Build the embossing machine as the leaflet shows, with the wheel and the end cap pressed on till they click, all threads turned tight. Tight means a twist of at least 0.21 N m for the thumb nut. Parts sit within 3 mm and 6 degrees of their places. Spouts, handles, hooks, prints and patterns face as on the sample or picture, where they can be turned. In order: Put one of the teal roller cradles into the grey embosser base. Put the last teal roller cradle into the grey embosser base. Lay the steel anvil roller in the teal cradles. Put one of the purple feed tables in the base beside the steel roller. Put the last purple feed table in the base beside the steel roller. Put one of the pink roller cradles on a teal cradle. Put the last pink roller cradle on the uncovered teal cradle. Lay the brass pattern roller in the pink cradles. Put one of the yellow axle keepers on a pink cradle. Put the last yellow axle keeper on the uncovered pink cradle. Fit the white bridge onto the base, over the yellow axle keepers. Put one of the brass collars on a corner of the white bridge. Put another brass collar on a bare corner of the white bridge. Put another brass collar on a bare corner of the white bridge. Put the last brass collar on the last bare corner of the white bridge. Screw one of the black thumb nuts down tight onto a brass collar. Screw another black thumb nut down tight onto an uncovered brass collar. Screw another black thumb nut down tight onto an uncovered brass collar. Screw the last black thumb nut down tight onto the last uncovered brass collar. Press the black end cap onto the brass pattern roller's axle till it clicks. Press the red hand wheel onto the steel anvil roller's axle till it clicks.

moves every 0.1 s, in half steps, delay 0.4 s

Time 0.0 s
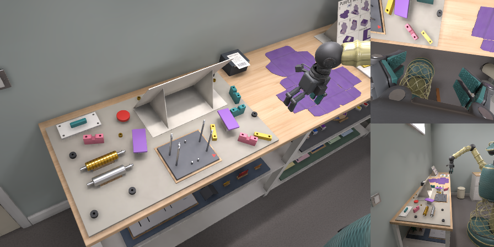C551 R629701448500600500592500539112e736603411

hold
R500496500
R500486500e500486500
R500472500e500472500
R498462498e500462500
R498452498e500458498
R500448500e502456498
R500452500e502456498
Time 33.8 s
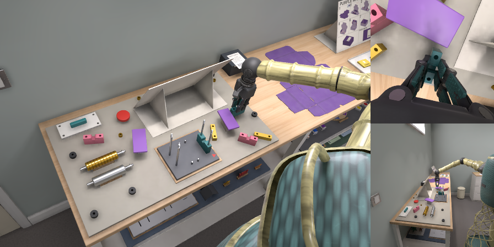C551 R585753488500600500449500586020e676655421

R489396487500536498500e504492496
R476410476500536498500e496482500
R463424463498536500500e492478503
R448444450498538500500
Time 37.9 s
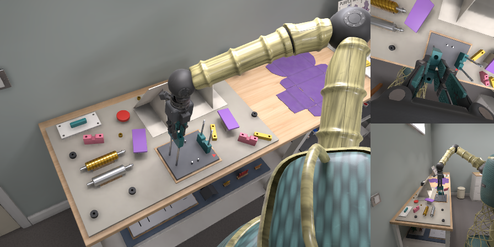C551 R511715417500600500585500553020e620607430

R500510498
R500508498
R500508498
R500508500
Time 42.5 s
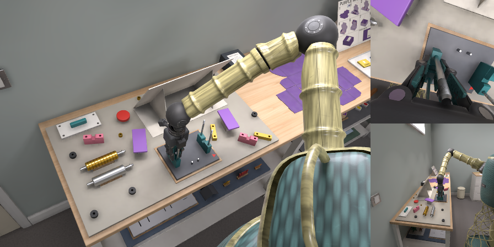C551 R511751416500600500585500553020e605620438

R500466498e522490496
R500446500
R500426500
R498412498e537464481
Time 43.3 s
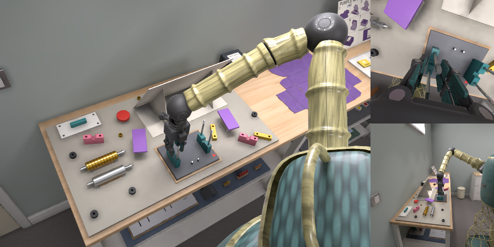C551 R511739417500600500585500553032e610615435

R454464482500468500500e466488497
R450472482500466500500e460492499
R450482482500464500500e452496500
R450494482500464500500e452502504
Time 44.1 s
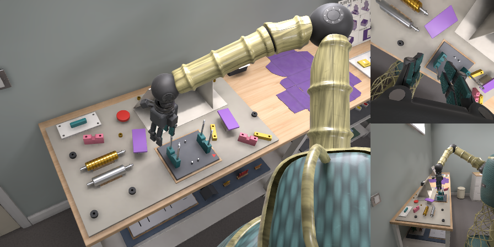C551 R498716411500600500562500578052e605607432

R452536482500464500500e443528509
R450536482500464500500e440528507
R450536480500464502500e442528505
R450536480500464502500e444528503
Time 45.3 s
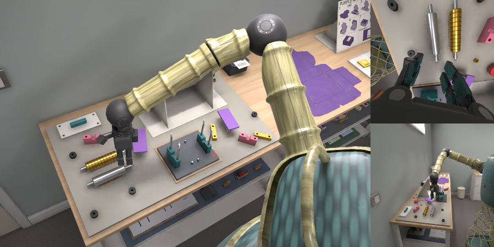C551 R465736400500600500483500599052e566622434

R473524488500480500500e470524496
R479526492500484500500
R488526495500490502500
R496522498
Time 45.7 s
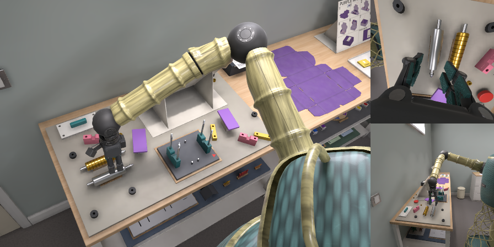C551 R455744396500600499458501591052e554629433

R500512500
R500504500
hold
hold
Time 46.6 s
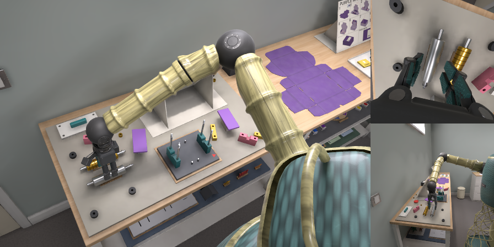C551 R450751394499600499447500585052e548634432

R500534500500498498500e488524501
R500538500e488524501
R500534500e490520501
R500526498e494514500
R500516498e496508500
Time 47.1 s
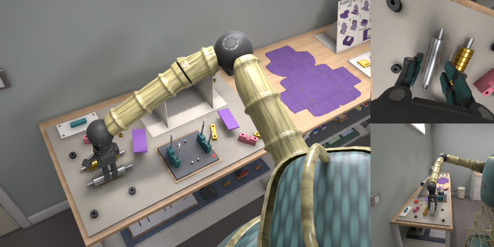C551 R450755394500600499448500585052e547636432

R500508500e498504500
Re502502502
hold
R500500500
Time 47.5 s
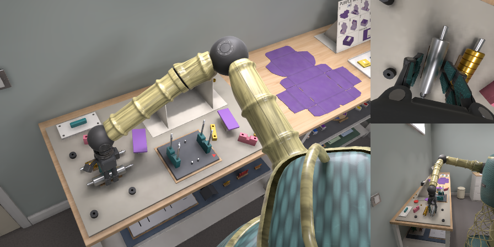C551 R450762394500600499447501585052e544640433

R500500500502500500472
hold
hold
hold
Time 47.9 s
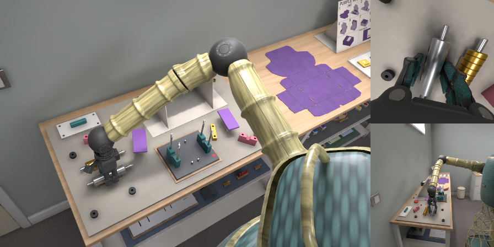C551 R450763394500600499447501585052e544641433

R500498500
R500488500
R502476500
R512454503
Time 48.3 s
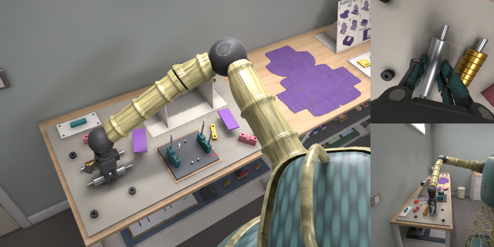C551 R450763394500600500447500585035e544641432

R525432508e545464510
R544418516
R558416525
R564412527e590450515
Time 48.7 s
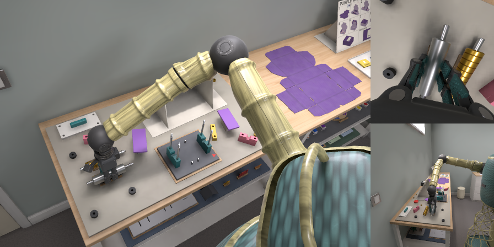C551 R450760394500600500447500585035e545639432

R564412527
R564412527
R566412527e597462504
R569414528
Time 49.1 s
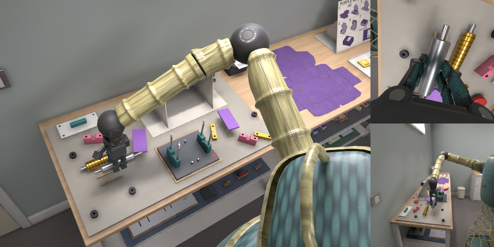C551 R461743399500600500447500585035e558629435

R575422532
R581434533e608482501
R589450537e615498503
R598472540e616508500
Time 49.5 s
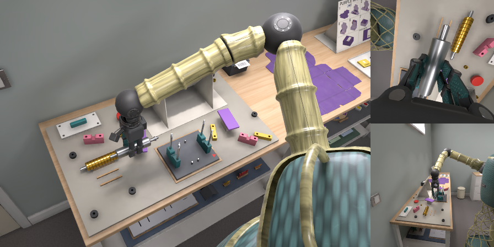C551 R475725404500600500447500585035e578620436

R600492542e620520500
R600508542
R600520542
R593530538500502500500e604544491
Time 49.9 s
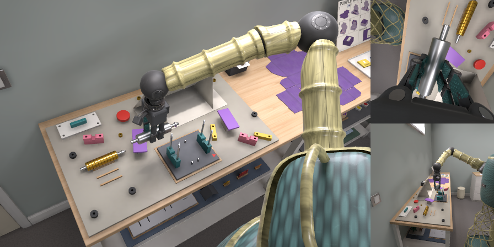C551 R494712412500600500447500585035e602616436

R583540533e590552493
R560556525e556546497
R535572515500500498500e520536504
R514580505e497530510
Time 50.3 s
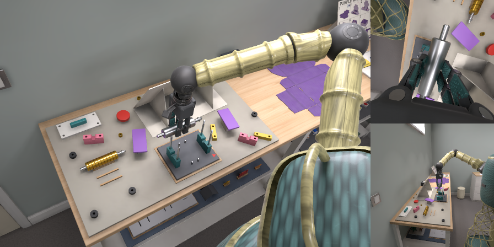C551 R516715422500600500447500585035e627622435

R504578500e485526513
R500566498e483524513
R500552498
R500532498
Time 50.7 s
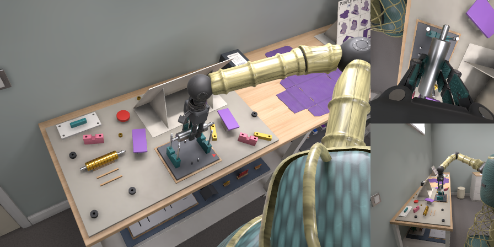C551 R527729426500600499447500585035e641632435

R500516498
R500504498
hold
hold
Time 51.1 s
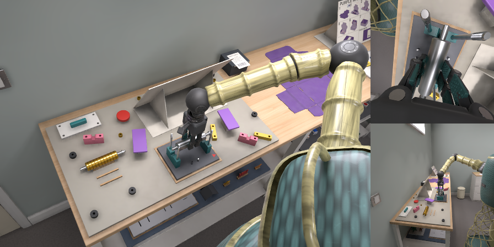C551 R527744426500600500447500585035e637638438

hold
hold
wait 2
R498502498
R498508498
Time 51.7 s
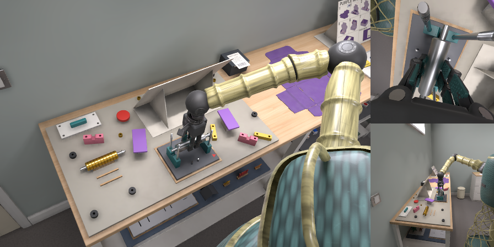C551 R527745426500600500447500585035e636638438

R498514498500498500500
R500514498
R500518498
R500522498
R500518498
R500510498
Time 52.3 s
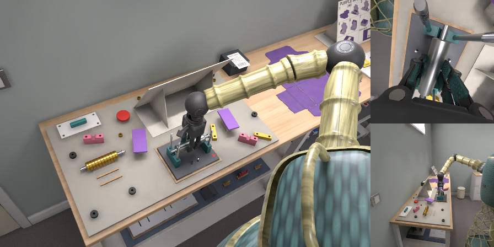C551 R527748426500600500447500585035e635639439

R500502498
hold
hold
R500500498500500500513
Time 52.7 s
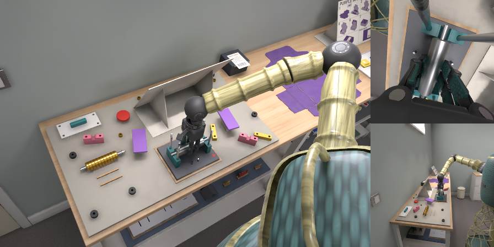C551 R527753426500600499447500585035e633640440

hold
hold
hold
R500494500
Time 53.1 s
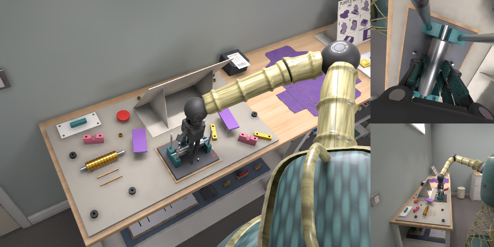C551 R527753426500600500447500584035e633640440

R500484500
R498466498e516496495
R498444498
R500424498
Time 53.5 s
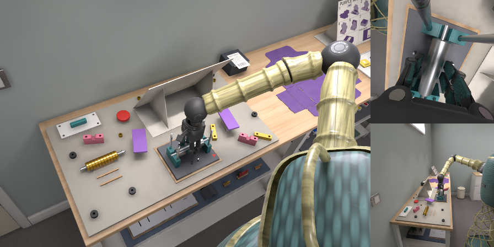C551 R527753426500600500447500584048e633640440

R498406500e529470484
R492406501500496500522e521474486
R478420500500490500500
R460444503500484500500
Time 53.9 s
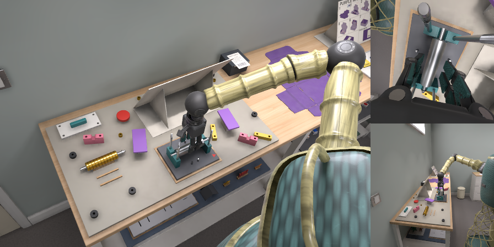C551 R527744426500600500446500584048e636638438

R444466505500476498500
R434480505500468498500
R426488506500464500500e427484512
R422494506500464500500e425494514
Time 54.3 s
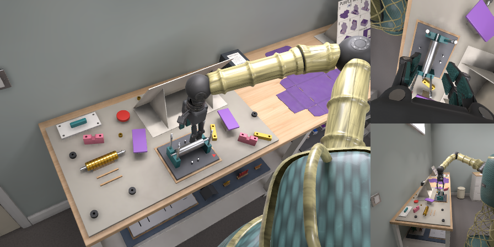C551 R524725426499600500442499582070e639632436

R422496504500464500500
R420498507500462502500
R420500507500462502500
R422500504500464502500
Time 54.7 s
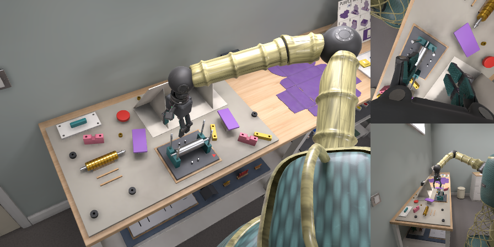C551 R509721428500600500424500565070e625626438

R424502504500464502500e430510506
R432508506500464502500e436516505
R444522505500464500500e444518505
R460536503502462502500e456524506
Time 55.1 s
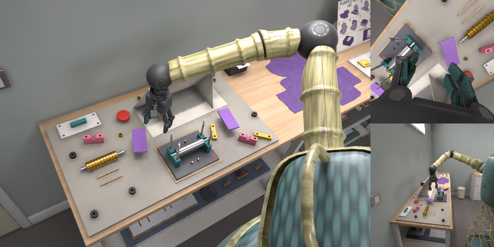C551 R492721429500600500409500541070e607625440

R474552502502464502500e471532508
R488560501500466502500
R498560500500470500500
R500554500500476500500
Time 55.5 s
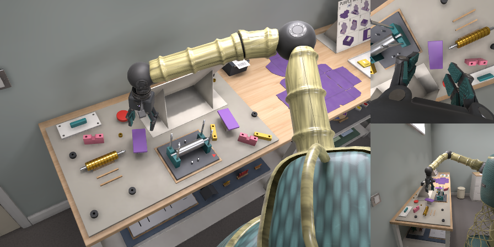C551 R478725431501600499401501514070e593628441

R500546498500482502500e495528506
R500536498500490502500e499524506
R502526500e494514502
R500514500e494506500
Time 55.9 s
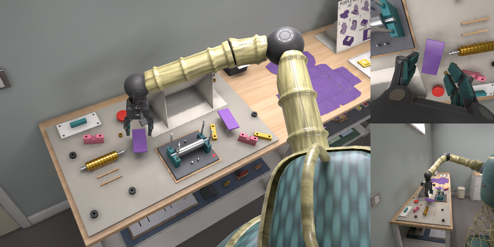C551 R476737431500600500401500489070e587634443

R500504498e498504500
Re500502500
hold
hold
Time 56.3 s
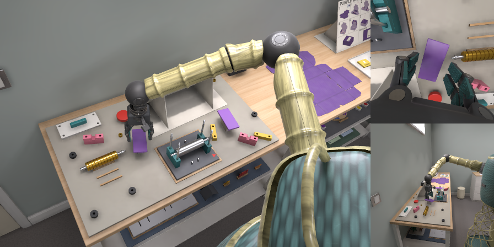C551 R476745431500600499401500483070e586639444

hold
R498508498
R498516500
R500526500
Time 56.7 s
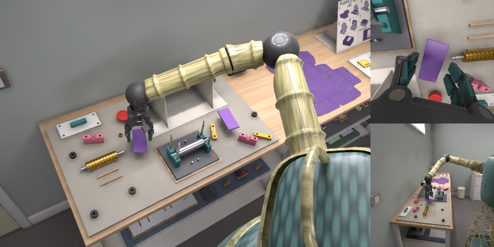C551 R476745431500600499401500483070e586639444

R500530500502498500500
R500526500
R500516500500500500500
R500506498
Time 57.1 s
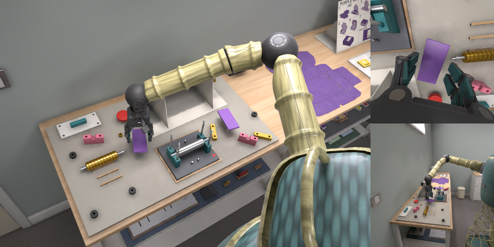C551 R475747431500600499401499483070e585640444

R500502498
R500500498500500500474
Re502506502
hold
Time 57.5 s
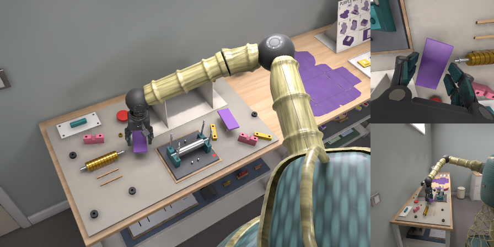C551 R476752431500600500402500483070e583642444

hold
R500498500
R500490500
R500476500500502500500
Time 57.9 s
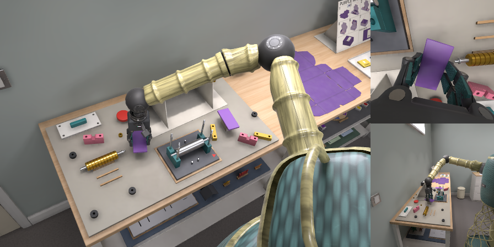C551 R476752431500600500402500483055e583642444

R500454500500508500500
R500434498500514500500e514470495
R500414498500518500500e517464493
R500402498500524500500e519454488
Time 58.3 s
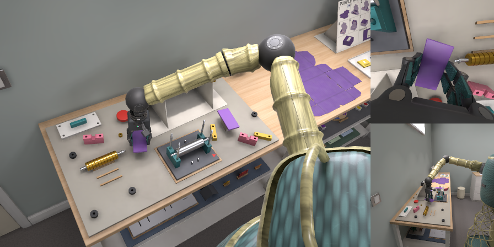C551 R476751431500600500402500483055e584642444

R504394498500528500500e523450486
R512394495500530498500e529448486
R531404489500532498500e543452486
R551418486500534500500e561458487
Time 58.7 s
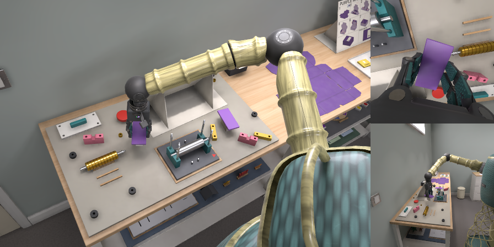C551 R476736431499600500400499494055e587636443

R575442480500534500500e581472489
R592464476498532498500
R600484474498530498500
R602496472500528498500
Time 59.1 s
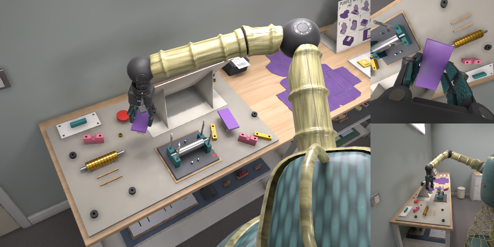C551 R481714430500600500402500518055e594625440

R602500472500526498500e601514488
R602500472498526498500e605526487
R602508472498528498500e603530483
R596520474500530498500
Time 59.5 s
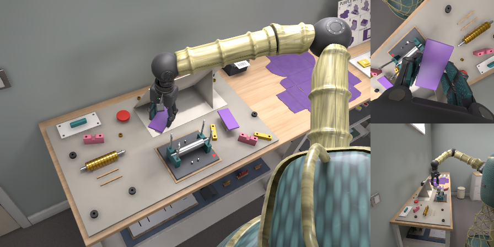C551 R501707424499600500409499541055e614620437

R578540477500530498500
R559562483500530498500
R533584489500530498500e523542506
R514594495500528500500
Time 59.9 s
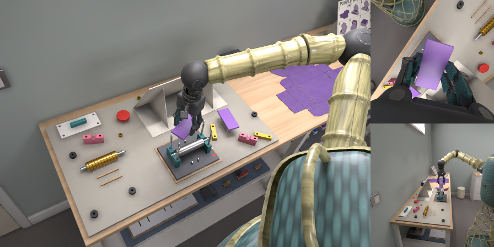C551 R523708418499600500419500559055e637625434

R504590498500524500500
R502576500500520500500
R500558498500514500500
R500544498500508500500
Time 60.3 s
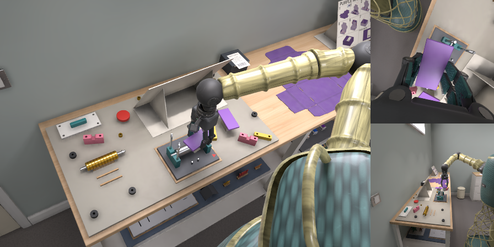C551 R534723415500600500435500576055e649633432

R500530500e495516506
R500520498500502500500
hold
R500500498
